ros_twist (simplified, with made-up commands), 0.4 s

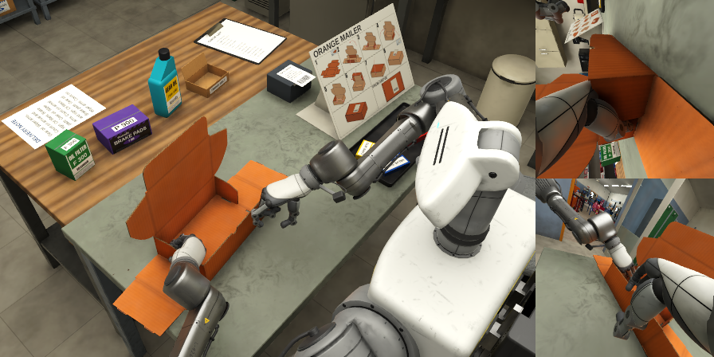R 468 -63 106, 7 31 -95, 59 75 29, 29, tips 14 19 123, 17 80 123, 7 47 80, -11 43 71. L 628 126 27, 76 11 -64, -15 99 0, 0, tips 17 -42 133, 25 -55 136, 5 -55 134, -12 -54 131. Base. Camera -33 510 1087, 46 -51 -73, -75 -66 -1

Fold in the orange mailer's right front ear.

right_twist: {linear: {x: 0.028, y: -0.093, z: 0.021}, angular: {x: 0.29, y: -0.15, z: 0.57}}
right_gripper: {position: 0.028}
right_thumb: {thumb_x: 0.002, thumb_y: 0.003, thumb_z: -0.008}
right_index: {index_x: 0.001, index_y: 0.010, index_z: 0.001}
right_middle: {middle_x: 0.000, middle_y: 0.000, middle_z: 0.003}
right_ring: {ring_x: 0.000, ring_y: 0.000, ring_z: 0.000}
left_twist: {linear: {x: 0.001, y: 0.001, z: 0.000}, angular: {x: 0.00, y: 0.00, z: 0.00}}
left_gripper: {position: 0.000}
left_thumb: {thumb_x: 0.000, thumb_y: 0.000, thumb_z: 0.000}
left_index: {index_x: 0.000, index_y: 0.000, index_z: 0.000}
left_middle: {middle_x: 0.000, middle_y: 0.000, middle_z: 0.000}
left_ring: {ring_x: 0.000, ring_y: 0.000, ring_z: 0.000}
cmd_vel: {linear: {x: 0.000, y: 0.000}, angular: {z: 0.000}}
